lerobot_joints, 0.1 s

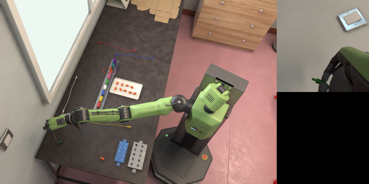R joints 66 50 56 -60 -15, 590 -728 262, 7 -68 -73, 83 -36 42, 0, tips 18 37 105, 19 56 107, 7 45 63, -10 43 56. Torso joints 497. Base. Camera 942 -58 1669, -49 -22 -84, -51 86 7
{"j1.pos": 65.8, "j2.pos": 49.6, "j3.pos": 56.2, "j4.pos": -60.4, "j5.pos": -15.5, "grip.pos": 0, "thumb_x.pos": 18.2, "thumb_y.pos": 37.4, "thumb_z.pos": 105.4, "index_x.pos": 19.0, "index_y.pos": 56.0, "index_z.pos": 107.2, "middle_x.pos": 6.5, "middle_y.pos": 44.9, "middle_z.pos": 62.7, "ring_x.pos": -9.9, "ring_y.pos": 42.7, "ring_z.pos": 55.9, "t1.pos": 497.4, "forward.pos": 0.0, "left.pos": 0.0, "turn_left.pos": 0.0}

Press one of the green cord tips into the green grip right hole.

{"j1.pos": 67.9, "j2.pos": 50.3, "j3.pos": 55.9, "j4.pos": -56.3, "j5.pos": -24.9, "grip.pos": 0, "thumb_x.pos": 19.2, "thumb_y.pos": 42.4, "thumb_z.pos": 102.4, "index_x.pos": 20.0, "index_y.pos": 50.0, "index_z.pos": 103.2, "middle_x.pos": 6.5, "middle_y.pos": 44.7, "middle_z.pos": 63.3, "ring_x.pos": -9.9, "ring_y.pos": 42.4, "ring_z.pos": 56.2, "t1.pos": 497.4, "forward.pos": -0.1, "left.pos": 0.0, "turn_left.pos": 0.0}
